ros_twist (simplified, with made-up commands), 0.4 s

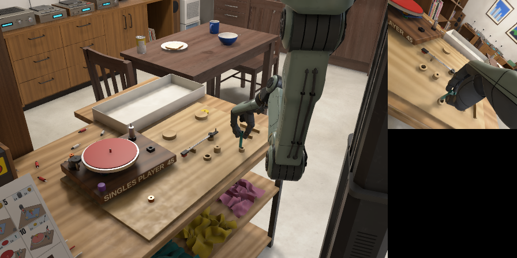R 288 -409 98, 0 0 -100, 94 -35 1, 8, tips 20 39 148, 31 65 150, 8 67 150, -13 50 70. Base. Camera 56 831 869, 28 -81 -52, -94 -33 0

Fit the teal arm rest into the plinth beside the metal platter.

twist: {linear: {x: 0.200, y: 0.110, z: 0.041}, angular: {x: 0.00, y: 0.01, z: -0.12}}
gripper: {position: 0.000}
thumb: {thumb_x: 0.002, thumb_y: 0.009, thumb_z: -0.004}
index: {index_x: -0.002, index_y: -0.003, index_z: 0.000}
middle: {middle_x: 0.001, middle_y: -0.005, middle_z: -0.002}
ring: {ring_x: 0.000, ring_y: 0.002, ring_z: -0.005}
cmd_vel: {linear: {x: 0.000, y: 0.000}, angular: {z: 0.000}}
